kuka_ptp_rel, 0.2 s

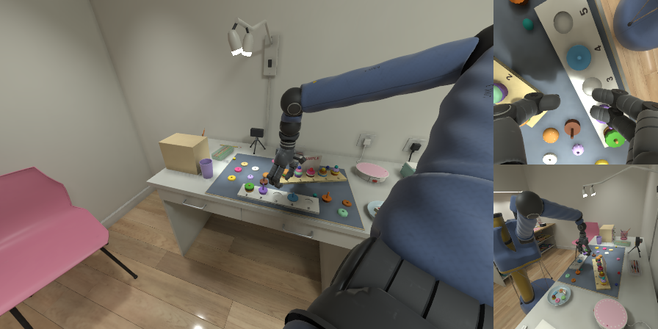R joints -5 118 2 127 -70 20 36, 506 -554 75, 0 1 -100, -10 99 1, 46, tips 0 -35 159, 15 33 160, -15 34 160. Torso joints 445. Base. Head -37 31. Camera 125 -62 534, 68 -52 -52, -60 -80 0

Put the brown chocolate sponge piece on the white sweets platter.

PTP_REL {A1 -4.17, A2 1.26, A3 3.32, A4 -2.09, A5 0.73, A6 0.68, A7 8.28}
GRIP(45.4)
